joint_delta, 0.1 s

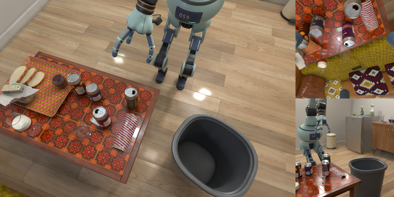R joints 13 16 115 -18 13 -24, 497 -142 845, 39 -20 -90, 83 50 25, 130, tips 0 -73 147, 63 36 147, -63 36 147. Torso joints 158. Camera 901 53 1338, -43 -13 -89, -33 94 3

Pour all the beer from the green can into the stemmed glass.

R522518543504379613501t500499500i500500499m500500499
